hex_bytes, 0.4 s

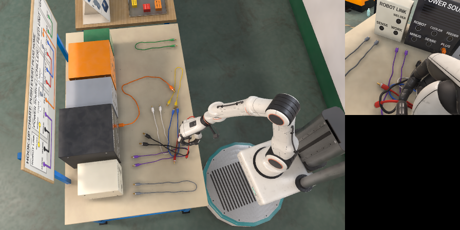R 130 1588 466, 0 95 -31, -100 0 -1, 0, tips 25 55 155, 27 74 157, 9 64 89, -14 61 80, -31 59 72. Base. Camera 1683, 2 93 38, 100 -3 0

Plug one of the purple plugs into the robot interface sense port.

8B580D8B4828798774FF7800800800800800800800800800800800800800800800800800800
